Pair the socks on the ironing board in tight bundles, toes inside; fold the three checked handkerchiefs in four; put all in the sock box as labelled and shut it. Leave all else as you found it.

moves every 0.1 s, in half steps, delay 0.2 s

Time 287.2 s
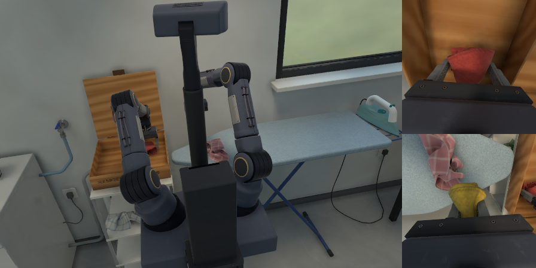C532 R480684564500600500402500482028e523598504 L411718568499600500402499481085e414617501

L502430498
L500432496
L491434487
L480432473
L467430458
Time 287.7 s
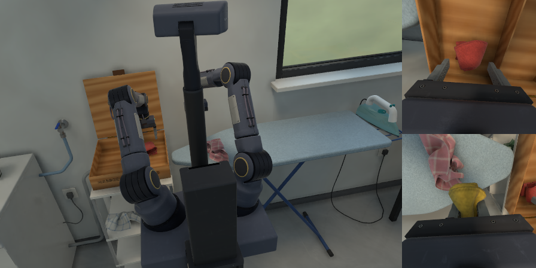C532 R480684564500600500402500482028e523598504 L411701568500600500402500481085e414609495

L462432451
L473454464
hold
L500498498
hold
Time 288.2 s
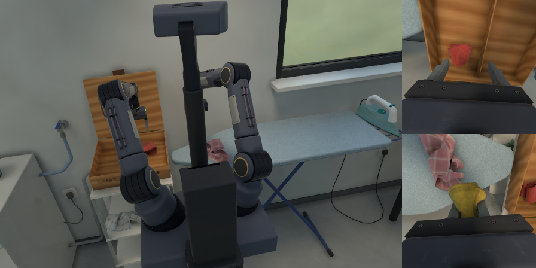C532 R480684564500600500402500482028e523598504 L404687559500600500402500481085e411601485

hold
R468498478 L472488472500502500500
R435498459 L444478446500504500500
R418498448 L430474431500504500500
R420498452 L435474433500504500500
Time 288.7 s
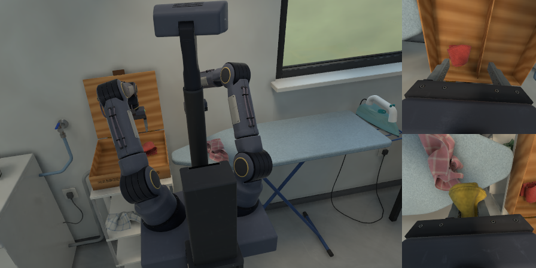C532 R476684562500600500402500482028e520598503 L400685556499600500402499482085e408599480

R426500458500498500500 L439476441500504500500
R431498459 L443478444498506500500
R433500461 L448480446498506500500
R435498463 L450482450500504500500
R437498467 L454484451500504500500
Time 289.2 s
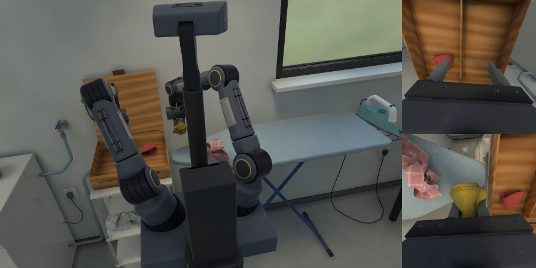C532 R455684550500600500402500481028e509599500 L383679540500600500401500486085e402593467

R441498468 L460486455500504500500
R442502470 L463488457500504500500
R442506472 L463490459500506500500
R440510473 L465492461
R438516473 L467492460498504502500
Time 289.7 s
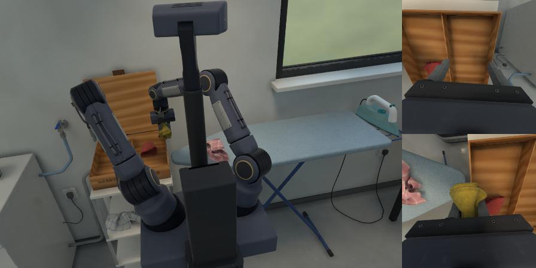C532 R438685542500600500402500481028e498602498 L371676528500600500400500490085e399591458

R442520474 L467492460498504502500
R444524476 L469492464500506500500
R452528480 L473494468
R458530481 L480494473500504500500
R471530486 L486494481500504500500
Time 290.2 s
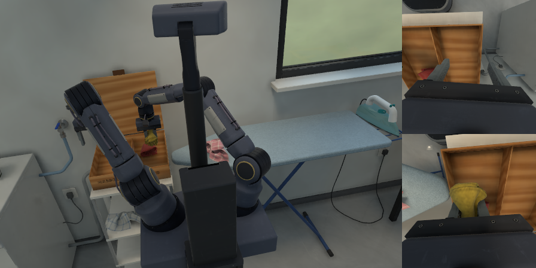C532 R422690535500600500402500481028e486610497 L361674518500600500400500495085e398590453

R481530491 L493496489500506500500
R492532495
R498536498 L502498496
R502540498
R502546498
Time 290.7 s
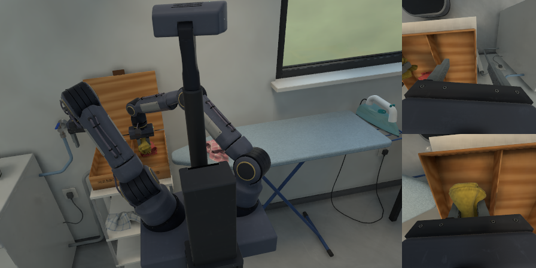C532 R416699533500600500402500481028e481615497 L358674514500600500400500499085e398590451

R502550498
R502546500
R502528500
R502510498
hold
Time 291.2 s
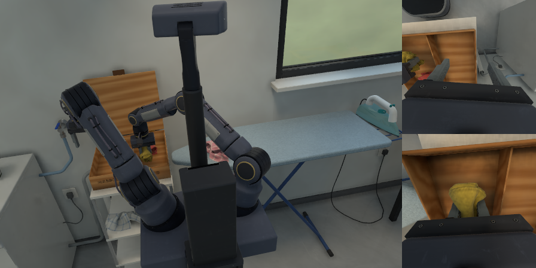C532 R415710533500600500402500481028e479619499 L358674514500600500400500498085e398590451

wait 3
R502496500
hold
L504496498
hold
L504498500
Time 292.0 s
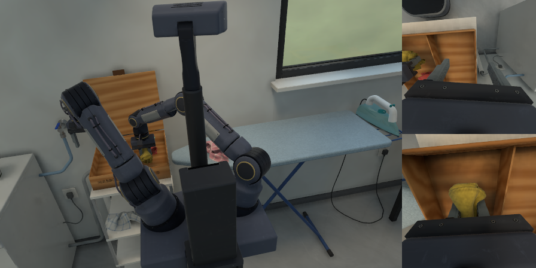C532 R415712533500600500402500481028e478620499 L358674514500600500400500498085e398590451

R504500498
R506510498
R508520499
R508524499
R508526499
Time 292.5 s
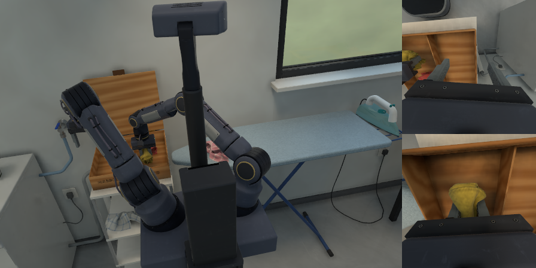C532 R416713533500600500402500481028e478620499 L359674514500600500400500498085e398590451

R508526499
R508524499
R506514498
hold
hold
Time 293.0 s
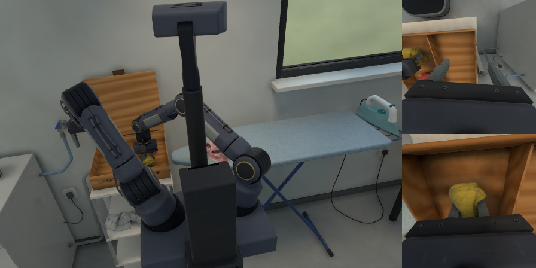C532 R417720533500600500402500481028e477623500 L358674514500600500400500498085e398590451

hold
R502498500
R502502500
R502506500
R504508500
R504508500
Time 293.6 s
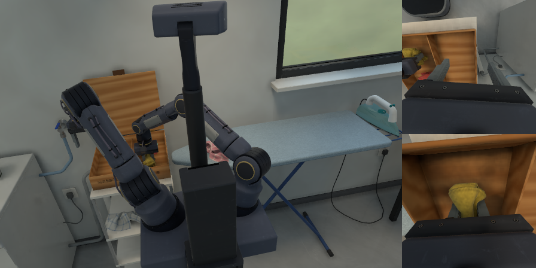C532 R417721533500600500402500481028e477623500 L359674514500600500400500498085e398590451

R504510498
R504510498
R504508500
R502508500500498500500
R502508500
